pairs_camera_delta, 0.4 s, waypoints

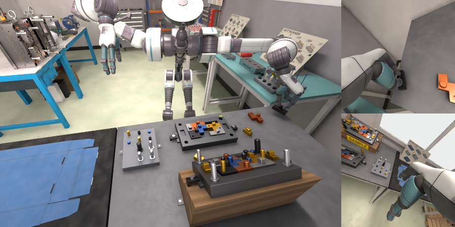R -267 -239 739, 1 77 64, 0 64 -77, 119, tips 21 -14 152, 30 130 154, 6 130 155. L 603 -46 823, 0 76 64, -71 -45 54, 0, tips 21 -44 153, 25 -74 155, 8 -50 83. Base. Camera 573, -1 -77 -64

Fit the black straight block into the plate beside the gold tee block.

R: position x=+0 y=+0 z=+0 | L: position x=-29 y=-8 z=+3 rotation rx=-0.1 ry=+5.9 rz=+4.4 thumb thumb_x=+3 thumb_y=-21 thumb_z=-8 index index_x=+2 index_y=+20 index_z=-8 middle middle_x=+0 middle_y=-1 middle_z=+0 | base forward=+0 left=+0 turn_left=+0.0
